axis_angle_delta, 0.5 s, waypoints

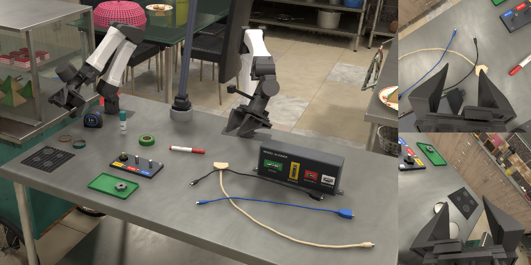R 346 -310 137, 91 29 -31, 42 -57 71, 75. L 366 306 171, 58 -24 -78, -67 -68 -28, 68. Camera 1704 572 887, -85 -24 -47, -29 96 3

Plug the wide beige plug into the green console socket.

right position: 3.1 3.2 0.3; rotation: -0.83 -0.31 0.46 29.7
left position: -0.4 -1.7 -2.1; rotation: 0.59 0.04 -0.81 16.3
